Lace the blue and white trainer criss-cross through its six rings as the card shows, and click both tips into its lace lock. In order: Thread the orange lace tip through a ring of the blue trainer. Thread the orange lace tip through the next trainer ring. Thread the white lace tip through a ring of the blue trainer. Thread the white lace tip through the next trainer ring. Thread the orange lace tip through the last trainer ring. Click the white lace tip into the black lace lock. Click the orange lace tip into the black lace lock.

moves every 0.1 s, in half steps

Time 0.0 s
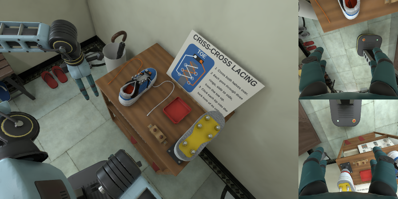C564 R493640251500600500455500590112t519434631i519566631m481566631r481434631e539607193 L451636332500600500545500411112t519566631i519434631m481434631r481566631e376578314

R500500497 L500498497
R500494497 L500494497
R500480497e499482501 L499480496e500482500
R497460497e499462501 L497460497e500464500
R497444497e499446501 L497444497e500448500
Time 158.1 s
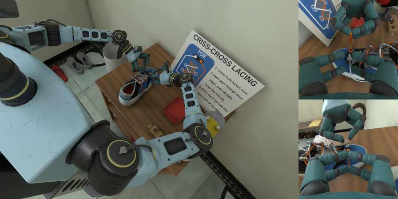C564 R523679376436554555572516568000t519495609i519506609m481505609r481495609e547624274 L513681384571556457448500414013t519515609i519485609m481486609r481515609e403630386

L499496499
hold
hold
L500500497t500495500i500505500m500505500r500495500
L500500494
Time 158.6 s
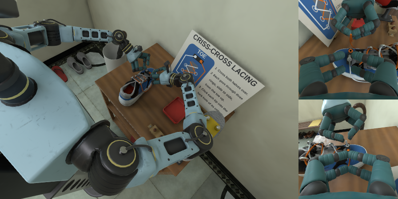C564 R523679376436554555572516568000t519495609i519506609m481505609r481495609e547624274 L513681384571556457449500414009t519513609i519487609m481488609r481513609e403630386

L503500492t500495500i500505500m500505500r500495500
L502500490t500495500i500505500m500505500r500495500
L502502493t500495500i500505500m500505500r500495500
Lt500495500i500505500m500505500r500495500
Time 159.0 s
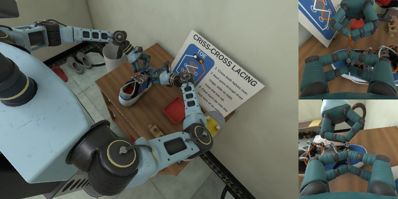C564 R523679376436554555572516568000t519495609i519506609m481505609r481495609e547624274 L514681383571556457449500414000t519507609i519493609m481493609r481507610e403630386

L499502499t500498499i500503498m500503498r500497498
L499504499t500498498i500504497m500504497r500496497
L499506499t500498498i500504497m500504497r500496497
L499508499m500503498
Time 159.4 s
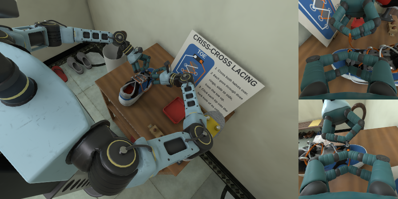C564 R523679376436554555572516568000t519495609i519506609m481505609r481495609e547624274 L514682383571556457449500414000t519506609i519494609m481494609r481506609e404630385

L499506499t500495496i500508494m500508494r500492494
L497506497t500492494i500513490m500513490r500487490
L499506499t500491493i500514488m500514488r500486488
L499508499i500513489
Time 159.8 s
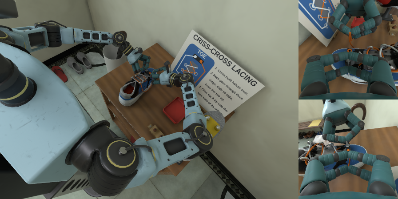C564 R522679376436554555572516568000t519495609i519506609m481505609r481495609e547624274 L514683383572555457449500414000t519505608i519495608m481495609r481505609e404631385

L499510499
L499512499i500514489m500514488r500486488
L499512499i500514488
L500512500
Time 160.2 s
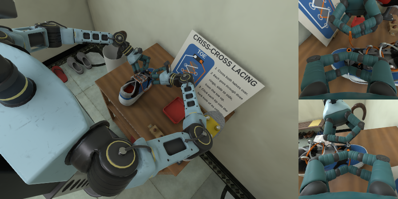C564 R522679375436554555572516568000t519495609i519506609m481505609r481495609e547624274 L514684383572555457449500414000t519505607i519495608m481495609r481505609e404631385

Lt500491494
L501506499499500501500
hold
hold
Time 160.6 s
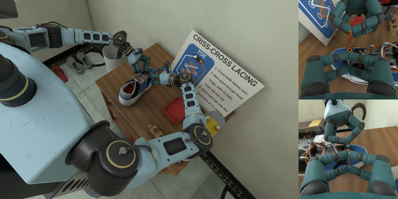C564 R523679376436554555572516568000t519495609i519506609m481505609r481495609e547624274 L514684383571555457449500414000t519505607i519495608m481495609r481505609e405631385

hold
hold
hold
hold
L494496500
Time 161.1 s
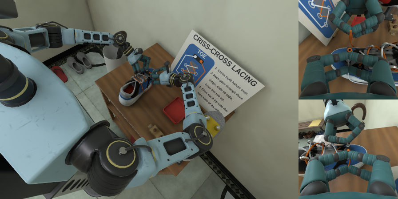C564 R523679376436554555572516568000t519495609i519506609m481505609r481495609e547624274 L514684383571555457449500414000t519505607i519495608m481495609r481505609e405631385

R497500500 L491486502t500495496i500509492m500509491r500490491
R487506509505502506500 L484478509494500503500t500503499i500500498m500499497r500500497
R478512517511504509500 L479474513487502506500t500509501i500492501m500491500r500508500
R478510514 L474478515480504510500t500510501i500490501m500490501r500510501
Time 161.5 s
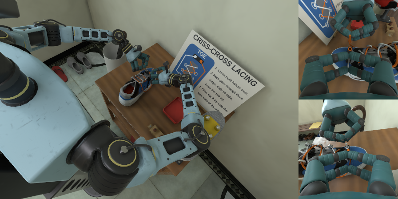C564 R521680377435551557572516568000t519495609i519506609m481505609r481495609e546626274 L512681385570555455449496414000t519508607i519493608m481493608r481507608e403630386

R485506508507502505500 L472482514477504510500r500508501
L481490509483504508500t500503501i500495501
R499500499 L490494504
hold
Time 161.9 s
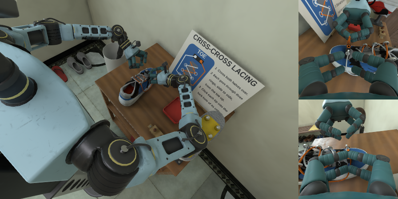C564 R520681378435548559572515568000t519495609i519506609m481505609r481495609e544628275 L509679387566554448447485417014t519515609i519485609m481485609r481515609e404629386

hold
hold
R491500505
R485502510
R485502510
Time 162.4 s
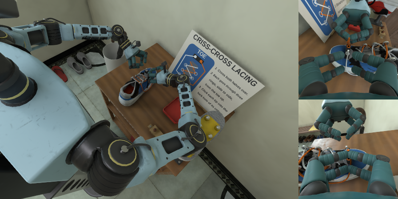C564 R518681380434548559572515568000t519495609i519506609m481505609r481495609e544628276 L509679387566554448447485417014t519515609i519485609m481485609r481515609e404629386

R493502504
R499502499 L499498499
R500504494
hold
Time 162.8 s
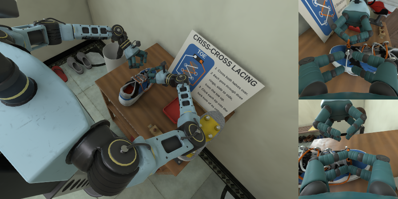C564 R518682380435548559572515568000t519495609i519506609m481505609r481495609e543628276 L509679387566554448447485417014t519515609i519485609m481485609r481515609e404629386

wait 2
R500500497
R501502499
hold
R500502497
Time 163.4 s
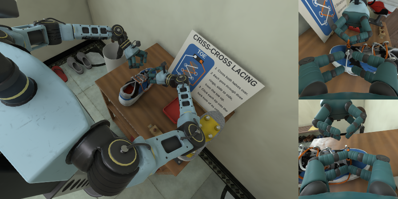C564 R518683380435548559572515568000t519495609i519506609m481505609r481495609e543629276 L509679387566554448447485417014t519515609i519485609m481485609r481515609e404629386

hold
R502502496
R500502497
hold
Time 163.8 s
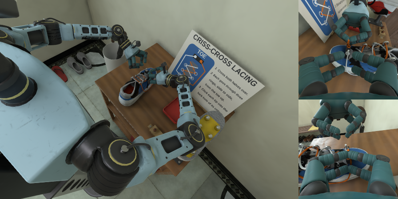C564 R519683379435548559572515568000t519495609i519506609m481505609r481495609e543629276 L509679387566554448447485417014t519515609i519485609m481485609r481515609e404629386

hold
hold
Rt500506496m500493495r500507495
Rt500505496i500492494
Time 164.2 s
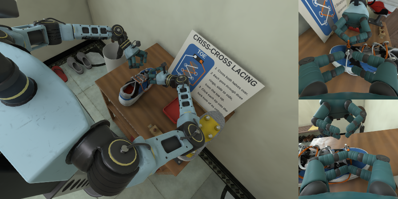C564 R518683379435548559572515568000t519495609i519506609m481505609r481495609e543629276 L509679387566554448447485417014t519515609i519485609m481485609r481515609e404629386

hold
hold
R499498499500500497500
R499498496500498492500
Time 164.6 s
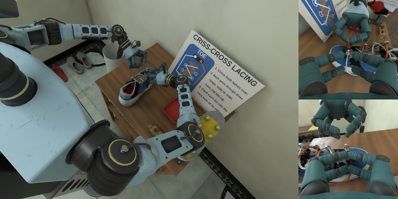C564 R518683379435548559572515568000t519495609i519506609m481505609r481495609e543629276 L509679387566554448447485417014t519515609i519485609m481485609r481515609e404629386

R499498496504498486500e511484498
R500498494504498480500
R500500494504500478500
R500500494504500478500
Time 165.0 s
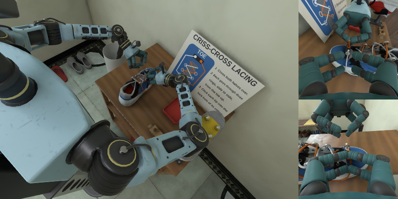C564 R519683379439553559573507569000t519495609i519506609m481505609r481495609e546626275 L509679387566554448447485417014t519515609i519485609m481485609r481515609e404629386

R500500494504500483500
R500500497
R500502497
R501504499499498499500
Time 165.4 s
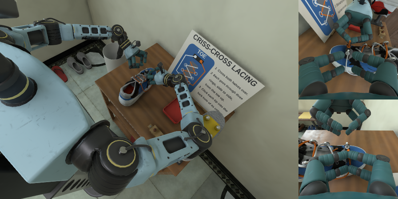C564 R519684379443557560573500569000t519495609i519506609m481505609r481495609e547624274 L509679387566554448447485417014t519515609i519485609m481485609r481515609e404629386

R500506497499496499500
R499508499497496497500t500506495i500490492m500492493r500508493
R499508499497494497500t500507494i500489491m500490492r500510492
R500508500496494496500t500506496i500490493m500492494r500508494
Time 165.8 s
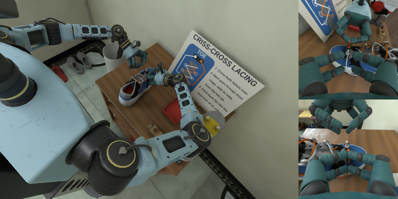C564 R519685379443558558571500570000t519495609i519506609m481505609r481495609e546624275 L509679387566554448447485417014t519515609i519485609m481485609r481515609e404629386

R499510499496494496500t500507494i500489491m500490492r500510492
R499510499t500508494i500488490m500489491r500511491
R499512499t500509493i500486488m500488489r500512489
Rt500510492i500485487m500486488r500513488
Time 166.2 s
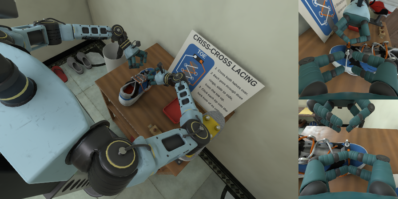C564 R519686379442560556569500572000t519495609i519506609m481505608r481495608e546624277 L509679387566554448447485417014t519515609i519485609m481485609r481515609e404629386

Ri500485486
hold
hold
R499502499t500509492i500485487m500487489r500513489
R499500499t500504496i500492492m500494494r500506494
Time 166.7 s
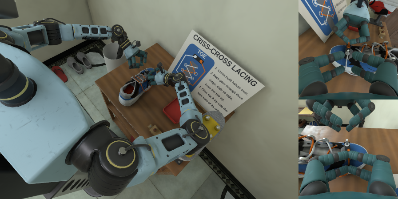C564 R519686379442560556569500572000t519495609i519506609m481505608r481495608e546624277 L509679387566554448447485417014t519515609i519485609m481485609r481515609e404629386

Rt500495499i500502498m500504499r500496499
R499498499t500490501i500509500m500510501r500490501
Rt500490501i500510500
R499494496
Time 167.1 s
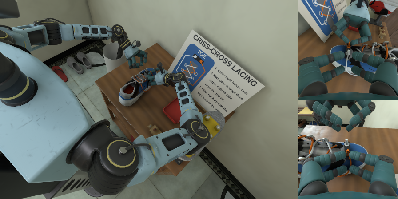C564 R519686379442560555569500572008t519487609i519512609m481512609r481488609e546624277 L509679387566554448447485417014t519515609i519485609m481485609r481515609e404629386

R506490489t500498500
R514484482i500501500 L497496500
R521470476496502504500 L490486504501500504500
R524454473490504509500 L484474509504500507500
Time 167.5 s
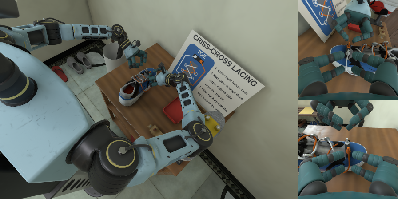C564 R521684377442560555570501572014t519485609i519515609m481515609r481485609e547623275 L508679387566554448447484417014t519515609i519485609m481485609r481515609e403629387

R527440470483506517500 L477464513505500509500
R523434472482508519500 L475464511505502509500
R517450480486506515500 L481472509504502507500
hold
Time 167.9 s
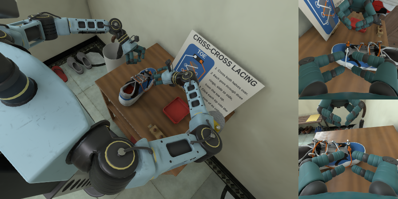C564 R525674372439560553572513568014t519485609i519515609m481515609r481485609e551618270 L505673389563559450448484416014t519515609i519485609m481485609r481515609e400625389

R502492496
R499498499499498501500
hold
hold
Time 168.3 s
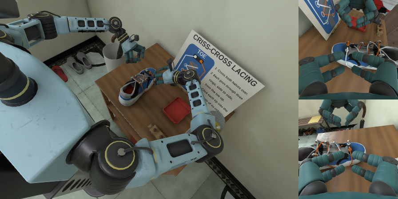C564 R526673372438560551572516568014t519485609i519515609m481515609r481485609e551617270 L504673390562560449448484416014t519515609i519485609m481485609r481515609e400624390

hold
R508470488496500496500t500494500i500506501m500506500r500494500 L487470504504500504500t500506500i500494500m500494500r500506500
R518442478492498491500t500489501i500511502m500512501r500489501 L475442511505502509500t500512502i500489502m500489502r500511502
R527420470489498488500t500490502 L465420518509502513500r500511502
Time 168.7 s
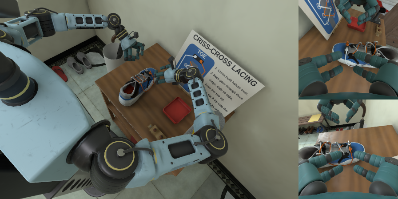C564 R527669371439562550572516568023t519480609i519519609m481519610r481481610e553615269 L503669391561562450448484416023t519520610i519481610m481481610r481519609e398622391

R527416468488498489500m500507501r500493501 L462414520509504513500i500493501m500493501
R527414468487498488500 L463414522510504515500t500502500
R527418470488496489500t500499500 L466416519508504515500
R520440480491496492500 L475440514
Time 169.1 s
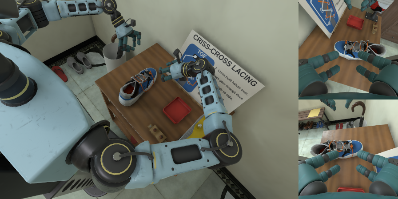C564 R533654365444570544572515568035t519474611i519526611m481526611r481474610e556606265 L496654395554570453448485416036t519526611i519474611m481474611r481526611e394614394

L486468505503502506500
R502490496
L499498499
hold
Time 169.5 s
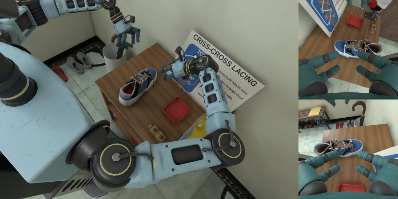C564 R534652364444571543572516568036t519474611i519526611m481526611r481474610e557603264 L495651395553571454448485416036t519526611i519474611m481474611r481526611e393611394

hold
hold
hold
hold
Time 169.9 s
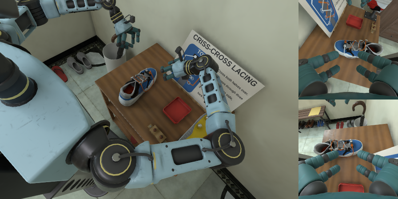C564 R533652364444571542572516568036t519474611i519526611m481526611r481474610e557603264 L495651395553571454447484416036t519526611i519474611m481474611r481526611e393611394

hold
hold
hold
hold
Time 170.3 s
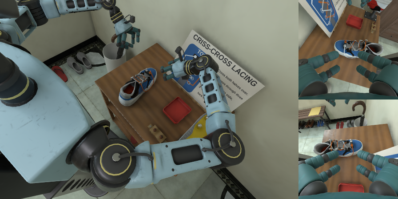C564 R533652364444571542572516568036t519474611i519526611m481526611r481474610e556603264 L495651395553571454447484416036t519526611i519474611m481474611r481526611e393611394

done
